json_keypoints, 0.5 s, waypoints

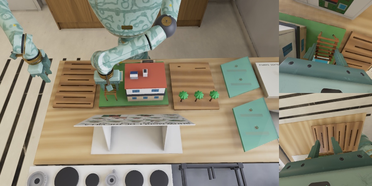R 439 -362 171, 0 0 -100, -99 -11 0, 38. L 458 -82 89, 1 0 -100, 3 -100 0, 57. Base. Camera 938 72 878, -49 -1 -87, 1 100 -2
{"right": {"points": [439.1, -362.0, 291.4, 468.0, -358.5, 171.5, 410.7, -364.8, 171.3]}, "left": {"points": [457.5, -81.8, 208.5, 459.2, -120.7, 88.7, 457.2, -43.7, 88.4]}, "base": [0.0, 0.0, 0.000]}

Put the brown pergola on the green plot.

{"right": {"points": [439.1, -361.1, 292.5, 468.0, -357.7, 172.6, 410.6, -363.9, 172.4]}, "left": {"points": [457.2, -81.7, 196.7, 458.8, -115.6, 76.9, 457.0, -48.6, 76.6]}}
